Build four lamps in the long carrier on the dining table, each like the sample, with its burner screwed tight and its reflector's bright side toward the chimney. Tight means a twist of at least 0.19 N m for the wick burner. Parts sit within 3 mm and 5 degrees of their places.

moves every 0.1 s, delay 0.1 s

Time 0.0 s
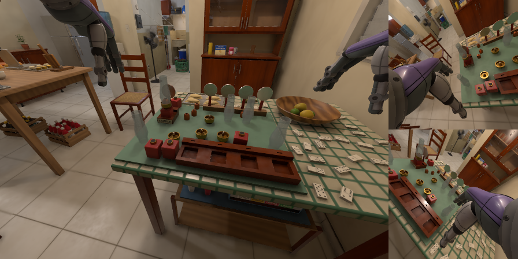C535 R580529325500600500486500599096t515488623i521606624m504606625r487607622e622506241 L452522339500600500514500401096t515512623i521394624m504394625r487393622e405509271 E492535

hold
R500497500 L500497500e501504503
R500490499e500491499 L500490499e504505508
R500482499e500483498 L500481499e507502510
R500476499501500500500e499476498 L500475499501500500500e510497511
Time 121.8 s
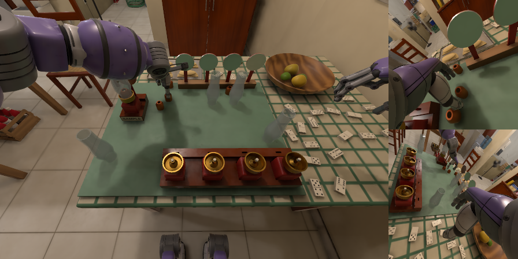C556 R605566317499600500418500557069t515504624i524589625m506589625r490540566e627527234 L470605375500600500527500404066t515494624i524412625m506413625r490460566e429525301 E500556

hold
L501503500t500496500i500504500m500504500
L501510500t500491500i500509500m500509500
L500517500t500488500i500512500m500512500
L500517500t500489500i500512500m500512500
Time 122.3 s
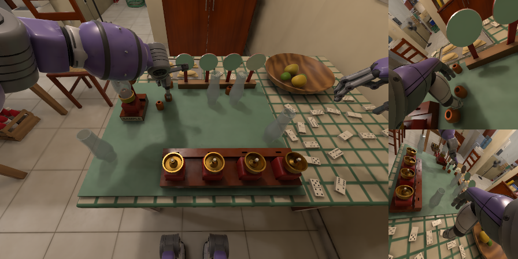C556 R605566317499600500418500557069t515504624i524589625m506589625r490540566e627527234 L470606375500600500527500404059t515491625i524416625m506416625r490460566e429526301 E500556

L500511500t500490500i500512500m500512500
L500505500t500491500i500512500m500511500
Lt500490500i500508500m500510500
L500500500t500491500i500506500m500505500
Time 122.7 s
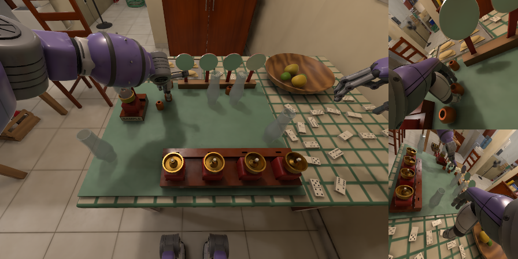C556 R605566317499600500418500557069t515504624i524589625m506589625r490540566e627527234 L470611375500600500527500404031t515478625i524432626m506432625r490460566e430530301 E500556

Lt500497499i500502499m500501499
Lt500491497i499505498m500504498r500500498
L500500499t501484495i498508497m499507497r500500497
L501495496500502500500t502483495i499508498
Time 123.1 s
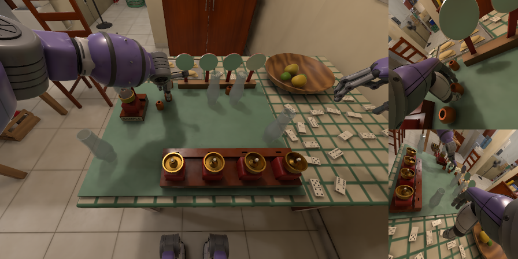C556 R605566317499600500418500557069t515504624i524589625m506589625r490540566e627527234 L470611375500600500527500404027t515476625i524434626m506434625r490460566e430530301 E500556

L505490491500505500500t502483496i499510498m500509497r500500497
L511486479500512500500m500509497r500500497e486484495
L517484466500520500500e480479492
L522480455500526500500r500500497
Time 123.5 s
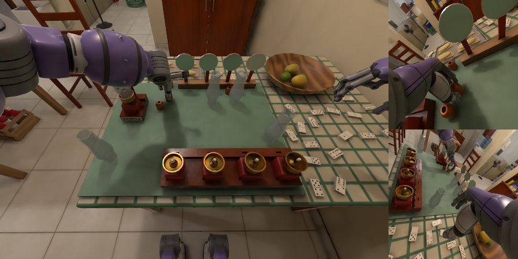C556 R605566317499600500418500557069t515504624i524589625m506589625r490540566e627527234 L472608370499600500519500402025t515475624i524435626m506434625r490460562e427526300 E500556

L526477447499530500500
Re500500499 L529475443499533500500e477478486
L529475442499534499500r500499497e483478487
L529475441499534499500e488476488
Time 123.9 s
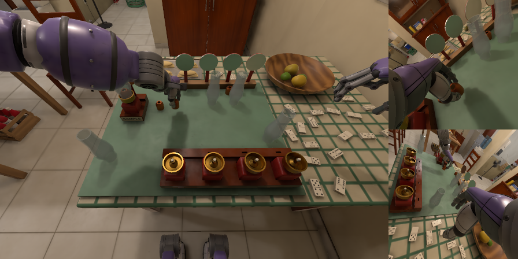C556 R605566317499600500418500557069t515504624i524589625m506589625r490540566e627527234 L483599350499600501478501403025t515475624i524436626m506435625r490460559e417517295 E500556

L530474441499534500500
L530474441499534500500r500499499
L530475442499534500500e502473493
L530474441499534500500e506476495
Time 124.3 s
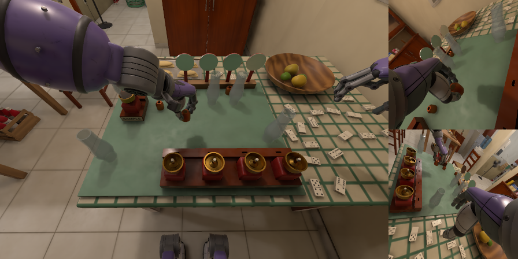C556 R605566317499600500418500557069t515504624i524589625m506589625r490540566e627527234 L495588326500600501435500424025t515475624i524436626m506435625r490458556e413508291 E500556

L530475442499533500500e508481498
L529476444499532500500
L527480446499531500500e515487503
L522489455499526500500e514500507
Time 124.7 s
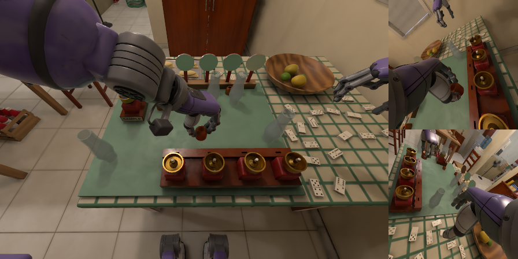C556 R605567318499600500418500557069t515504624i524589625m506589625r490540566e627527234 L507578302500600501407500462025t515475624i524436626m506435625r490458556e416499289 E500556

L517499467499519499500e513504508
L509508483499510499500e510506507
L504511494499504500500e505508506
L501508500e501507504
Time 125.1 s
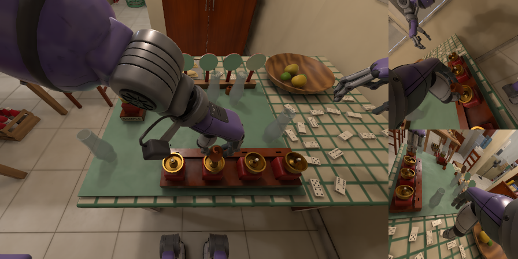C556 R605566317499600500418500557069t515504624i524589625m506589625r490540566e627527234 L514577287500600500401500489025t515475624i524436626m506435625r490458556e422499292 E500556

Le500504502
hold
hold
L499506501500500498500
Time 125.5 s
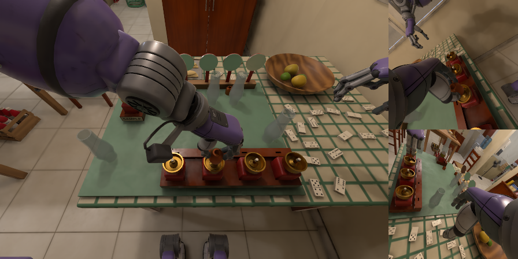C556 R605567317499600500418500557069t515504624i524589625m506589625r490540566e627527234 L514579287500600500400500490025t515475624i524436626m506435625r490458556e422501293 E500556

L499513501
L499518500499500498500
L500517500t503482495i498509497r500499500
L500514500
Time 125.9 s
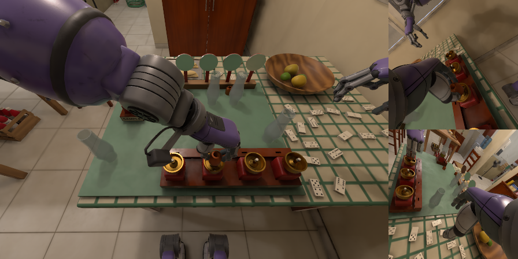C556 R605567317499600500418500557069t515504624i524589625m506589625r490540566e627527234 L514582288502600500400502490025t515475624i524436626m506435625r490458556e421506295 E500556

L500511500
L500508500
L500504500
L500502500
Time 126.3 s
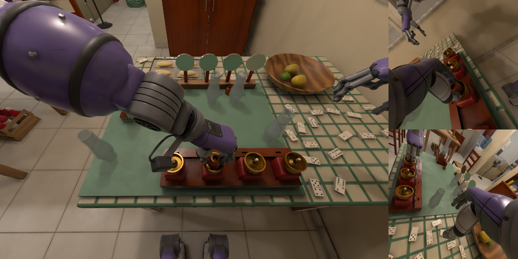C556 R605567317499600500418500557069t515504624i524589625m506589625r490540566e627527234 L514588288502600499401502490025t516475624i523435626m506435625r490457556e421511296 E500556

hold
hold
R495499502t500501500i500499500 L500500500t501487497i499507498m500506498
R488498504500501500500m500499500 L500498500t500496499i500503499m500502499e503494499
R476499507500503500500 L500493500t500501500i500499500m500499500e500491498
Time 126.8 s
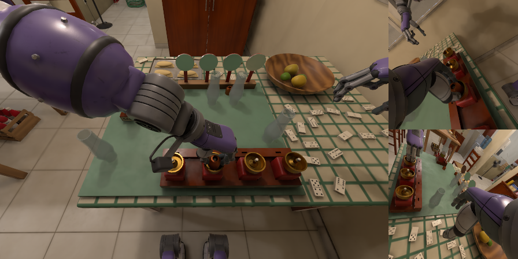C556 R605566318499600500418500557069t515505624i524589625m506589625r490540566e627527234 L514589288502600499401502490025t516475624i523435626m506435625r490457556e421511296 E500556

R465502510500504500500t500501500 L499486500t500501500m500499500e499485495
R454505515500505500500 L494476503501499500500t500501500i500498500m500498500
R446509517500506500500 L485470506500497500500t500502500i500497500m500498500
R441510519500506500500 L469469514500494500500t500505500i500493500m500494500r500501501
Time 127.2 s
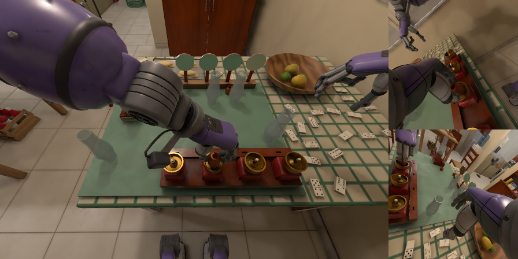C556 R591567322500600499421500562067t515505624i524588625m506588625r490540566e627527238 L513583288502600499401502490029t516477624i524433626m506433625r490457556e420504294 E500556

R439510519501507500500 L454473520500490501500t500507500i500491500m500491500r500501505e447498464
R437511519501507500500 L445474523500489501500t499504500r500503507e442512458
R437512519500507500500 L443474524500489501500r500502507e445523456
R438513519500507501500 L442474525500488501500r500501505e452521453
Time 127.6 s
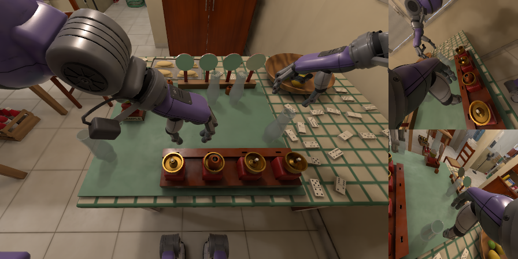C556 R566571330500600500428500569067t515506624i524588625m506588625r490540566e624528252 L496571295502600500403502477043t516483624i524425626m506425625r490459560e401502279 E500556

R439513519501507501500e476501547 L442475525500488501500e463518455
R438513519501507500500e471501548 L442474525500488501500r500500502e471519459
R437513520501507500500e464504550 L441474526499488501500
R439514520500507500500e460505547 L443475525499488502500e485515473
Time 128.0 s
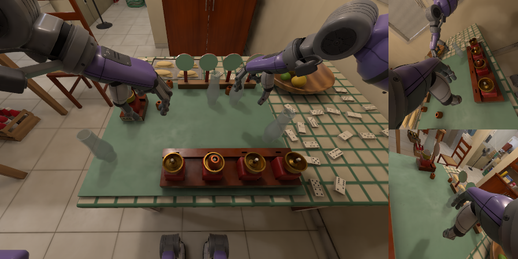C556 R539577338500600500435500576067t515506624i524588625m506588625r490540566e613529272 L472560305502600501408502461045t515483624i524424626m506423625r490460565e384511260 E500556

R440514519500507500500e456506544 L446476524500489502500e489512479
R439514519500508500500e451508541 L452479521500490501500
R438515519501508500500e446509537 L460482517500492501500
R438516520501507500500e443510532 L472488512500494501500
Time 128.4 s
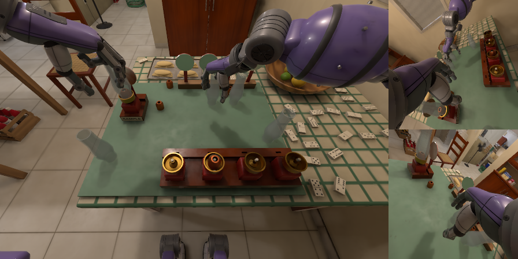C556 R517582344500600499441500581067t515506624i524588625m506588625r490540566e595531291 L452551314501600500414501449045t515483624i524424626m506423625r490460566e379516250 E500556

R441516520501507500500e442509526 L484493508500496501500
R440518520500507500500 L493497504
R440518519500507500500
R442520519500507500500 L499500500
